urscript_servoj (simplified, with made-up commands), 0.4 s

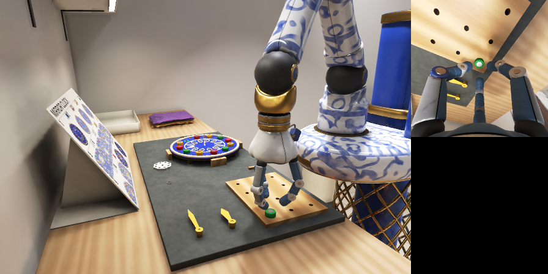R joints -27 33 4 104 -3 42 -54, 461 229 887, 0 0 -100, 6 100 0, 32, tips 0 -24 147, 21 12 146, -21 12 146. Torso joints 532. Base. Camera 741 656 1176, -30 -91 -29, -94 33 -4
servoj([-0.4649, 0.5845, 0.0695, 1.8184, -0.0595, 0.7369, -0.9453])
rq_move(197)
set_thumb([0.000, -0.024, 0.147])
set_index([0.021, 0.012, 0.146])
set_middle([-0.021, 0.012, 0.146])
set_torso([0.532])
set_base([0.000, 0.000, 0.0000])

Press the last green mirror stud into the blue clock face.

servoj([-0.4623, 0.5954, 0.0714, 1.8242, -0.0583, 0.7170, -0.9479])
rq_move(198)
set_index([0.021, 0.013, 0.146])
set_middle([-0.021, 0.013, 0.146])
